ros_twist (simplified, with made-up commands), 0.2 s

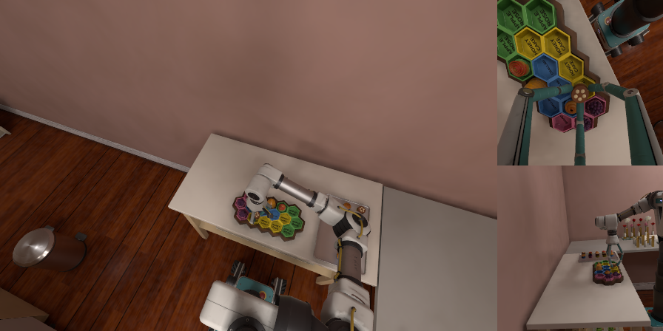R 387 107 81, 0 -1 -100, -50 87 0, 32, tips 0 -23 199, 21 12 199, -18 10 199. Base. Camera 62 21 1087, 48 18 -86, 35 -94 0

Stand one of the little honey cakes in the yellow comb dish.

twist: {linear: {x: -0.013, y: 0.014, z: -0.084}, angular: {x: 0.00, y: 0.00, z: 0.00}}
gripper: {position: 0.018}
thumb: {thumb_x: 0.000, thumb_y: 0.000, thumb_z: 0.000}
index: {index_x: 0.000, index_y: 0.000, index_z: 0.000}
middle: {middle_x: 0.000, middle_y: 0.000, middle_z: 0.000}
cmd_vel: {linear: {x: 0.000, y: 0.000}, angular: {z: 0.00}}
